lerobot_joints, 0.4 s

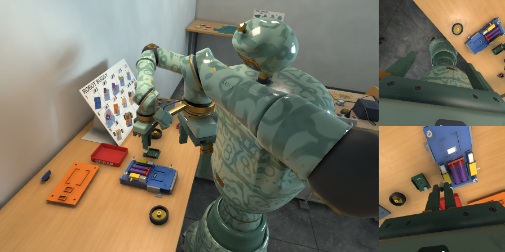R joints 106 54 -104 132 -122 98 90, 374 -209 138, 0 -1 -100, 68 73 0, 11. L joints 142 33 -98 121 162 -104 117, 333 102 350, 0 0 -100, 0 -100 0, 110. Torso joints 294. Base. Camera 526 479 728, -35 -74 -57, -93 37 9
{"right_j1.pos": 106.5, "right_j2.pos": 54.0, "right_j3.pos": -104.0, "right_j4.pos": 131.7, "right_j5.pos": -122.3, "right_j6.pos": 98.0, "right_j7.pos": 90.2, "right_grip.pos": 10, "left_j1.pos": 142.3, "left_j2.pos": 32.9, "left_j3.pos": -97.9, "left_j4.pos": 121.2, "left_j5.pos": 161.9, "left_j6.pos": -104.1, "left_j7.pos": 117.0, "left_grip.pos": 100, "t1.pos": 293.7, "forward.pos": 0.0, "left.pos": 0.0, "turn_left.pos": 0.0}

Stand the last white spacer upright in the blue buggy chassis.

{"right_j1.pos": 100.7, "right_j2.pos": 31.8, "right_j3.pos": -99.9, "right_j4.pos": 127.9, "right_j5.pos": -125.2, "right_j6.pos": 98.7, "right_j7.pos": 113.9, "right_grip.pos": 0, "left_j1.pos": 142.4, "left_j2.pos": 32.9, "left_j3.pos": -97.8, "left_j4.pos": 121.2, "left_j5.pos": 162.0, "left_j6.pos": -104.1, "left_j7.pos": 117.1, "left_grip.pos": 100, "t1.pos": 293.2, "forward.pos": -0.1, "left.pos": 0.0, "turn_left.pos": 0.0}
